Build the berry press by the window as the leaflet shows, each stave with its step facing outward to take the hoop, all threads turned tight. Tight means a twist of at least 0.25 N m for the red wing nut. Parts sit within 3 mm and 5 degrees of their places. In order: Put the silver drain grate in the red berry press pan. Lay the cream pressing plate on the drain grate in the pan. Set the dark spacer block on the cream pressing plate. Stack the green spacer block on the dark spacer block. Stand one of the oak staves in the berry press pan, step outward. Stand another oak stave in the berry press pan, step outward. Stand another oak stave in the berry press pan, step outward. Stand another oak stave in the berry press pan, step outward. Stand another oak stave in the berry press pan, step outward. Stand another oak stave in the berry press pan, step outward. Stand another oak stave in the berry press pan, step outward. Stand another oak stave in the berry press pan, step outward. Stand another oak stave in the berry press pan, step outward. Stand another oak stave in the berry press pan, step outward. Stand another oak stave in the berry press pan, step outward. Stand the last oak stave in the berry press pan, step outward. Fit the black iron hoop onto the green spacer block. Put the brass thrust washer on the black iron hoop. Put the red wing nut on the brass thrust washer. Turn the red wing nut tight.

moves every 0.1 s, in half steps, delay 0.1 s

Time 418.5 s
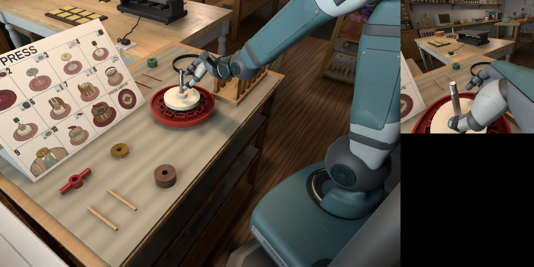C544 R492608427432573509499487599040t515509624i515584625m506544574e574519342

R517422455521468459500
R492456423513462463500
R469496407502464472500
R455524404495470484500
R447542404491472489500
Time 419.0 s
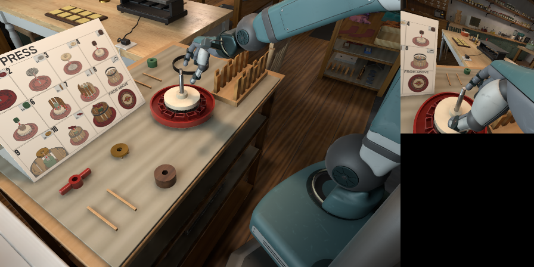C544 R492599411453588501468482593040t515509624i515584625m506544574e584518330

R445546402491474491500
R445548402491474491500
R445548398491474491500
R450548396491472489500
R458548395495470488500
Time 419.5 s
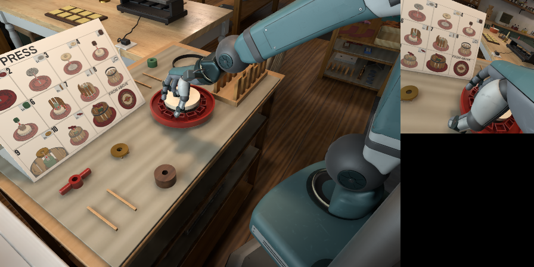C544 R479611384465592483443493582040t515509624i515584625m506544574e580518334

R470548391499468488500
R484548389501464486500
R502544390505462486500
R514542397507462488500
R513540427505474492500
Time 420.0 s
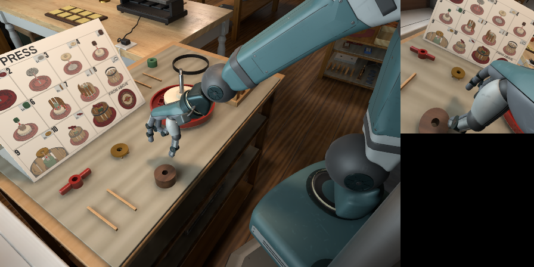C544 R477622360481596478422498562040t515509624i515584625m506544574e578518335

R507536458502486496500
R501524480
hold
hold
hold
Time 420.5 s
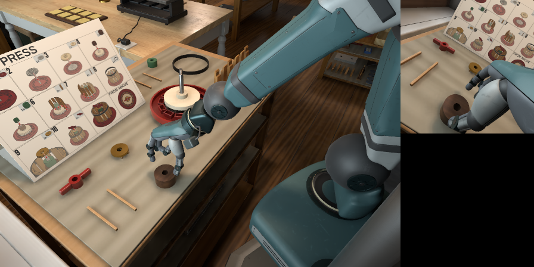C544 R479628352485597478416499554040t515509624i515584625m506544574e576518335

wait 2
Rt500499500i500501500m500500501
Rt500495501i502507501m499501512
Rt500487501i505513501m498514535
Rt501482499i507518499m499537546
Rt501485498i506512499m501557537
Ri504508498m502544517
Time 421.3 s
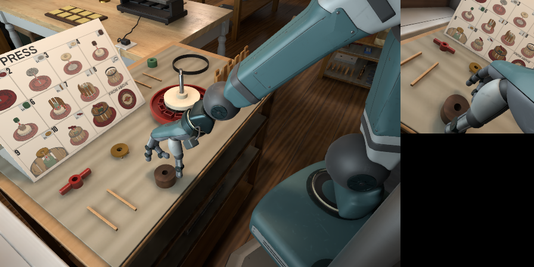C544 R479628352485597478416500554074t515494625i521600626m504566617e576518335

Rt500496499m502526502
Rm501512499
hold
R500506500t500512501i501491500m500488500
R500518500t500511501m500488500
